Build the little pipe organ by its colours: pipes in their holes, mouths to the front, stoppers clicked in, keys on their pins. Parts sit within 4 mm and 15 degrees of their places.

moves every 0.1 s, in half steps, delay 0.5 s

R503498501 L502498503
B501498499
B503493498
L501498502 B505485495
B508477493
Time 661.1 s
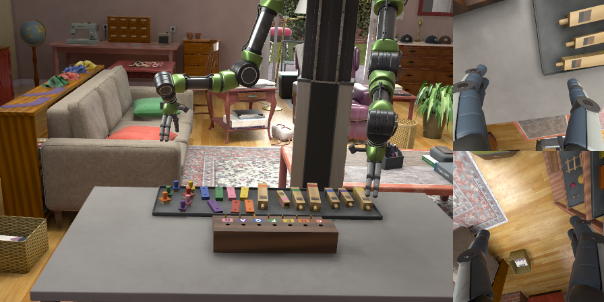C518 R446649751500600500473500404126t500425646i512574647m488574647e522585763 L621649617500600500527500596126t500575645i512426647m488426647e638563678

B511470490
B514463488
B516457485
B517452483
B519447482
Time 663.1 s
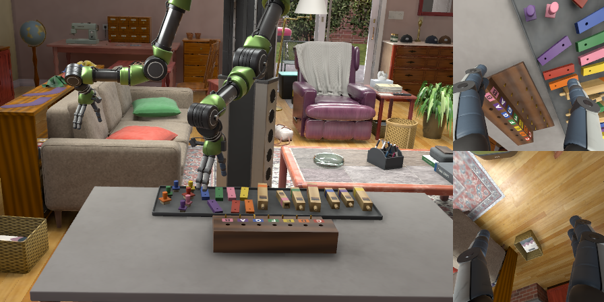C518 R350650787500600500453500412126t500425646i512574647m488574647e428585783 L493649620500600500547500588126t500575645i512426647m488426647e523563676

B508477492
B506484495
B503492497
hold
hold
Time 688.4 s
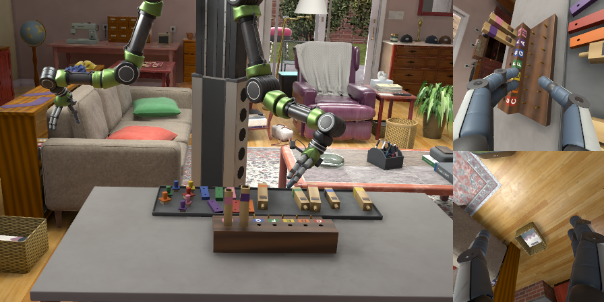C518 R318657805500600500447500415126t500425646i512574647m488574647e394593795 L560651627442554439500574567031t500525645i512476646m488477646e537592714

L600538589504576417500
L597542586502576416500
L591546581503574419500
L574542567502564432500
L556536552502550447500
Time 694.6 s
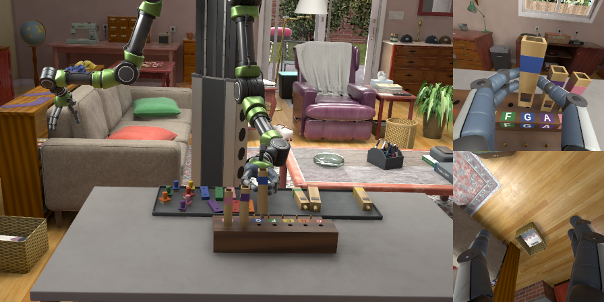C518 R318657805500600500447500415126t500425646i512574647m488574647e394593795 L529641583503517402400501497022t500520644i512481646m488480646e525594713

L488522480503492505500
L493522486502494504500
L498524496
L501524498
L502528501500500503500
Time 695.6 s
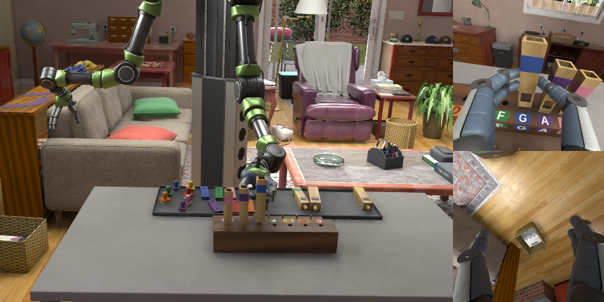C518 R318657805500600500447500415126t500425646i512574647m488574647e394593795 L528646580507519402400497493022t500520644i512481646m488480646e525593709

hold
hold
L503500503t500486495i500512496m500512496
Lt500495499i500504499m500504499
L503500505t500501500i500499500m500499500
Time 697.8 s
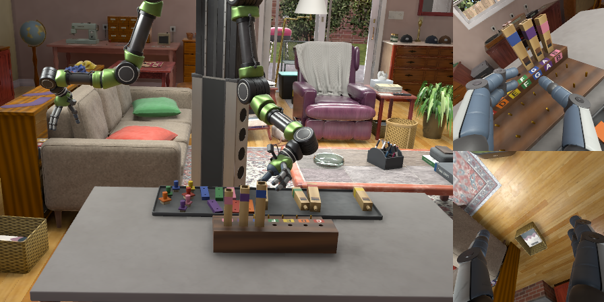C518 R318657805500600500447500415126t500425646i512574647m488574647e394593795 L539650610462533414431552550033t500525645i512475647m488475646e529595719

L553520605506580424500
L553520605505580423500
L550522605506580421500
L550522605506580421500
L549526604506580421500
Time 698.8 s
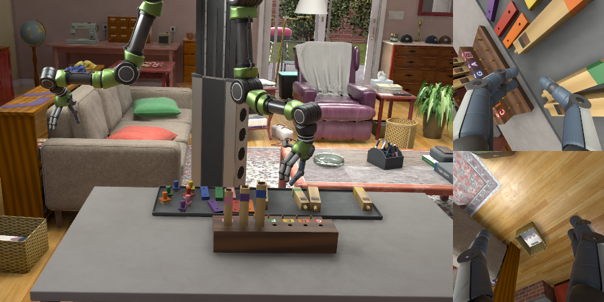C518 R318657805500600500447500415126t500425646i512574647m488574647e394593795 L559659649459584464557555561034t500526645i512475647m488475646e523597730

L514522533502532470500
L507514516501518483500
hold
hold
hold
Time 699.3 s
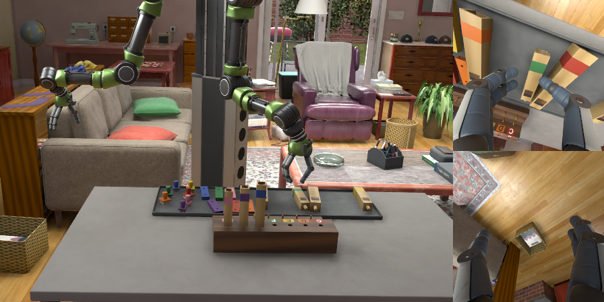C518 R318657805500600500447500415126t500425646i512574647m488574647e394593795 L569666670493598481598510519034t500526645i512475647m488475646e511597747

L502500501
L502502501t500502500i500497500m500497500
L504514501
L506528502i500498500
L506536502
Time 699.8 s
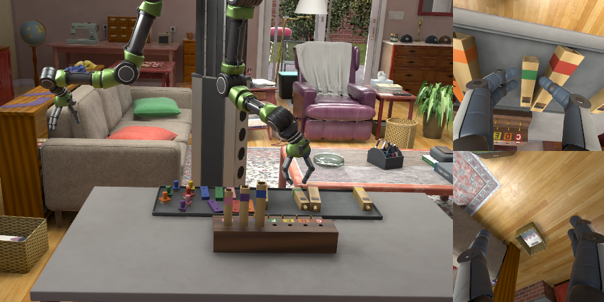C518 R318657805500600500447500415126t500425646i512574647m488574647e394593795 L570668673502598482600500508034t500526645i512475647m488475646e508596753

L503540503
L502534501
L502528501
L502518501
L502510501
Lt500501501
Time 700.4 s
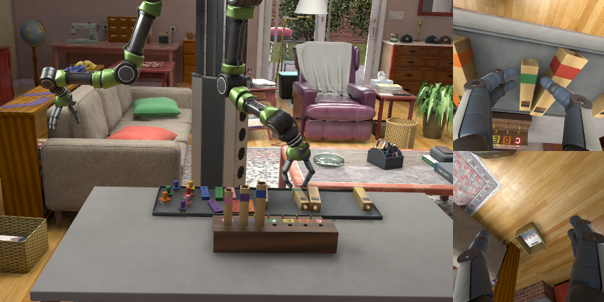C518 R318657805500600500447500415126t500425646i512574647m488574647e394593795 L570672673502598482600500508038t500528645i512473647m488472646e508596752

hold
hold
hold
L502502501t500494500i500505500m500505500
hold
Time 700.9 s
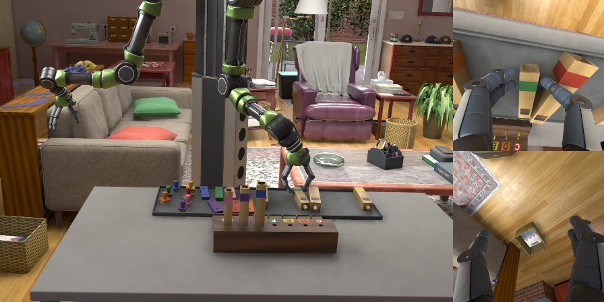C518 R318657805500600500447500415126t500425646i512574647m488574647e394593795 L570676673502598482600500508039t500528645i512473647m488472646e509596751

Lt500494500i500505500
Lt500496500i500505500m500505500
Lt500495498i500504499m500503499
Lt500487495i500509497m500509497
L502488501t500480492i500514495m500514496
L503472500500498503500t500481492i500515494m500514495
L501442496495490512500t500481492i500517494m500516495
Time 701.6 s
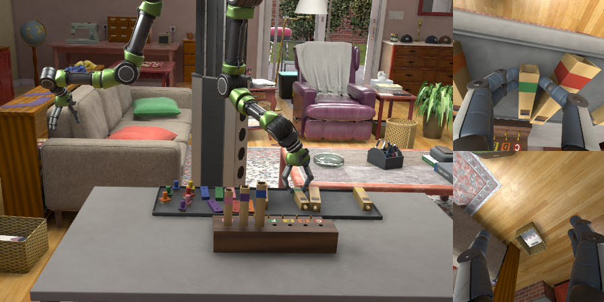C518 R318657805500600500447500415126t500425646i512574647m488574647e394593795 L570677673502598482600500508031t500524646i512476647m488476646e509596751

L499416489489478525500
L495400472483462543500
L489394454475448558500
L483398433472438571500
L479406420471434578500
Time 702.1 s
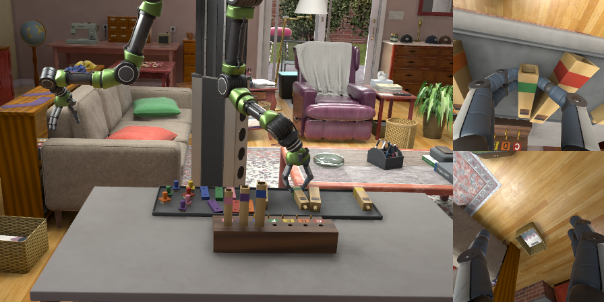C518 R318657805500600500447500415126t500425646i512574647m488574647e394593795 L570675673502598482600500509024t500520644i512479646m488478646e509596752

L475416409474432580500
L473424402476430582500
L470432399479430581500
L468438398480430583500
L467444396482430584500
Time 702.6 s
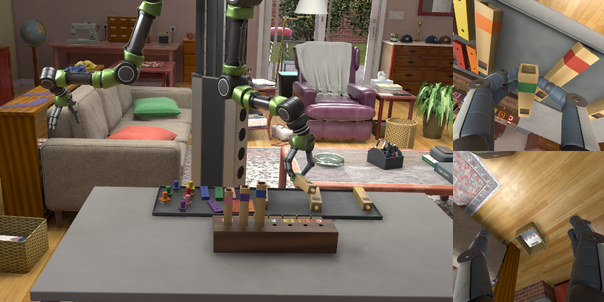C518 R318657805500600500447500415126t500425646i512574647m488574647e394593795 L569660668485595472593523527024t500520644i512479646m488479646e510597747

L466448394483430585500
L465452392488432586500
L463456391489432588500
L463460388491432589500
L463464388494434589500
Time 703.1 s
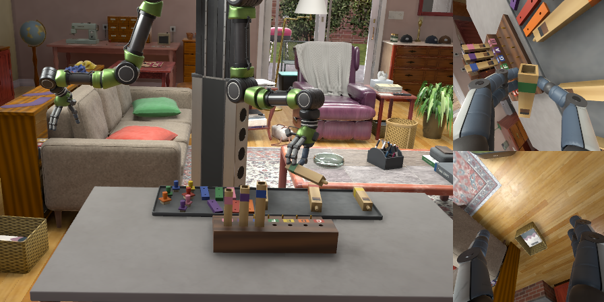C518 R318657805500600500447500415126t500425646i512574647m488574647e394593795 L562643647459570441543572555024t500520644i512479646m488479646e520597735

L462466387495434590500
L460468386495436590500
L457472383497436591500
L458476382498438592500
L458484379500440594500
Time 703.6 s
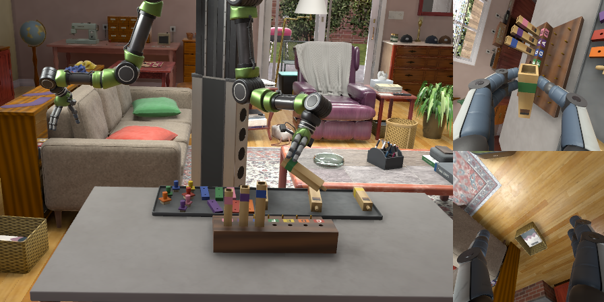C518 R318657805500600500447500415126t500425646i512574647m488574647e394593795 L555634626461540417474581552024t500520644i512479646m488479646e525597729

L460492383501444592500
L467500399501452579500t500482493m500517494
L476504423501464561500
L484506453502476538500
hold
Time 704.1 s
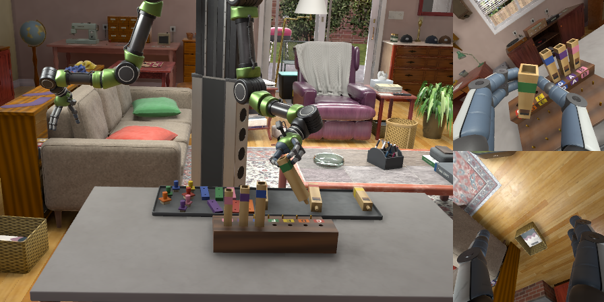C518 R318657805500600500447500415126t500425646i512574647m488574647e394593795 L548627605480521404421554529024t500520644i512479646m488479646e526596724

hold
hold
hold
hold
hold
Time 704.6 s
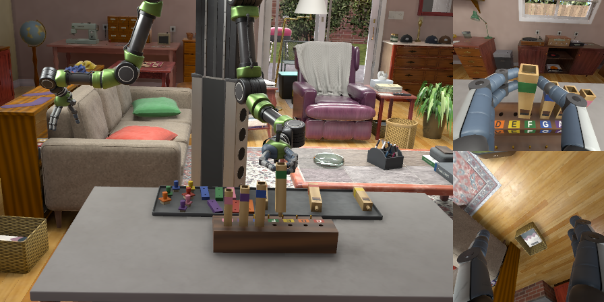C518 R318657805500600500447500415126t500425646i512574647m488574647e394593795 L542625585501517401400505500024t500520644i512479646m488479646e526595717

hold
L502498501
L502496501
hold
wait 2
L492510491501496498500
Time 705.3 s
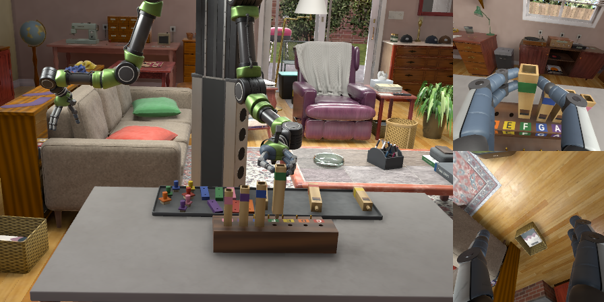C518 R318657805500600500447500415126t500425646i512574647m488574647e394593795 L541626583504517402400500496024t500520644i512479646m488479646e526595717

L487520481503494500500
L485526480
L492526488503496500500
L497524495
L502526501
L506528502500500503500
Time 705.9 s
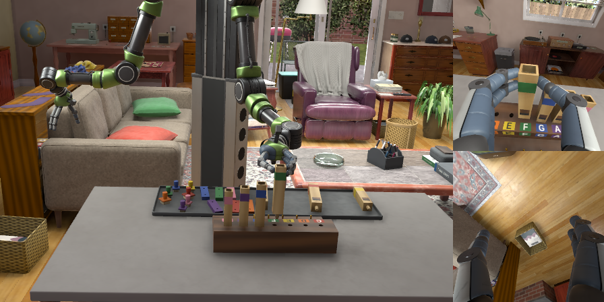C518 R318657805500600500447500415126t500425646i512574647m488574647e394593795 L541626583505518402400500495024t500520644i512479646m488479646e526595717

L507530504499500504500
hold
L504512501
L502504501500500503500
hold
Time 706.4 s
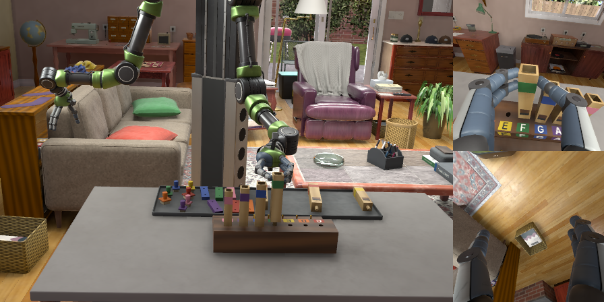C518 R318657805500600500447500415126t500425646i512574647m488574647e394593795 L539632580507519402400501493024t500520644i512479646m488479646e526594714

hold
hold
Lt500483494m500518493
Lt500487496i500513496m500513496
L503500503t500495499i500505499m500505499
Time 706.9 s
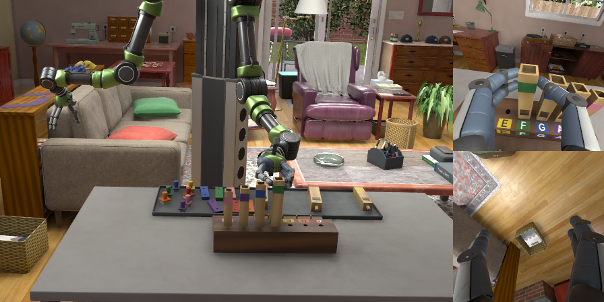C518 R318657805500600500447500415126t500425646i512574647m488574647e394593795 L540635580507519402400498493024t500520644i512479646m488479646e527593712

Lt500501500i500499500m500499500
L505500504t500502499i500498500m500498500
L503498505t500502499i500497500m500496500
L503494513
L505490522500502497500t500501500i500498500m500498500
L515488544499514486500i500499500
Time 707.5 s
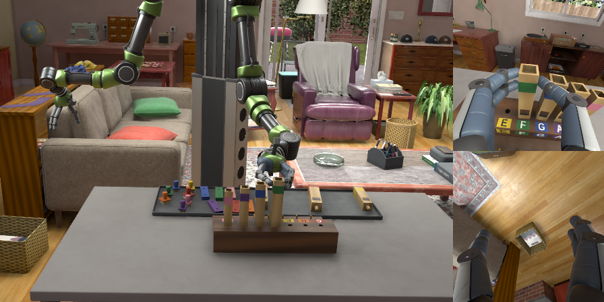C518 R318657805500600500447500415126t500425646i512574647m488574647e394593795 L540635581507519402400498493026t500521645i512478646m488478646e527593712

L532488568499526473500
L558500593499546455500t500502501
L582512608500560440500
L602522614502572429500t500502501i500499500
L611528616503576424500t500502500
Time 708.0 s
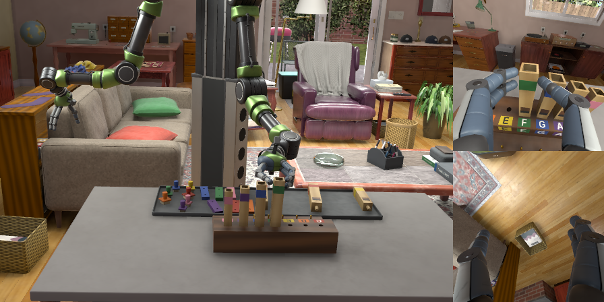C518 R318657805500600500447500415126t500425646i512574647m488574647e394593795 L541634582506519402400499493032t500524644i512475646m488475646e526594714

L617532616503580422500
L617534616503580422500t500501500
L618532614503580422500
L617532613504580420500
L616532610504580420500
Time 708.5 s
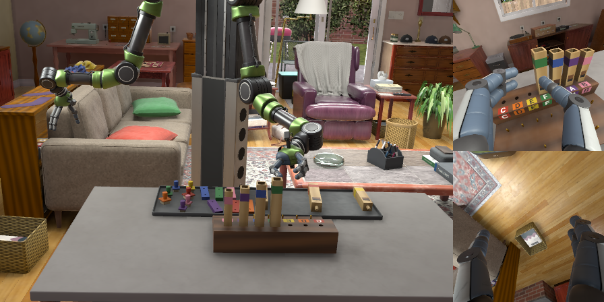C518 R318657805500600500447500415126t500425646i512574647m488574647e394593795 L552635600481520404409532525034t500526645i512475647m488475646e531594717

L615532609504580420500
L615534609504580420500
L613536608504582420500
L613536608504582420500
L610538608504582420500
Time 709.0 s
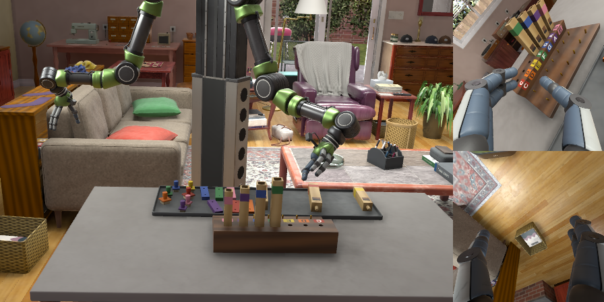C518 R318657805500600500447500415126t500425646i512574647m488574647e394593795 L573642621451540423459568561036t500527645i512474647m488475646e545589711

L610538608503580419500
L610540608503580419500
L609542607501580418500
L607546605503582419500
L604550603503580419500
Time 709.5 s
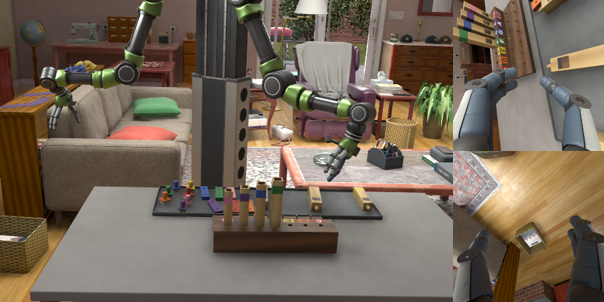C518 R318657805500600500447500415126t500425646i512574647m488574647e394593795 L594650642446569452530570565036t500527645i512474647m488475646e552586710

L600554599501578420500
L583550582502566432500
L562542563501550446500
L539526538501532464500
hold
